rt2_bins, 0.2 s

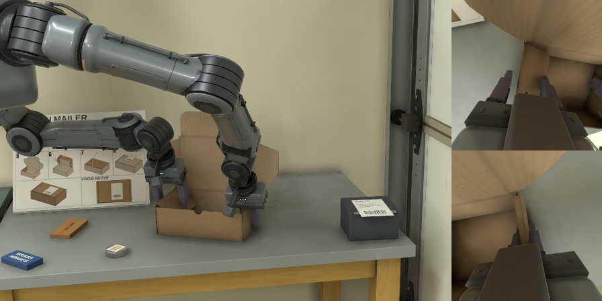R 566 -272 843, 43 24 -87, 49 -87 0, 13. L 449 -98 890, 35 19 -92, 49 -87 0, 60. Base. Camera -609 -1456 1471, 65 71 -26, 73 -68 -3

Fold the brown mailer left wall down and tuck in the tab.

0 128 128 128 128 128 128 255 132 132 112 134 118 128 201 128 128 128
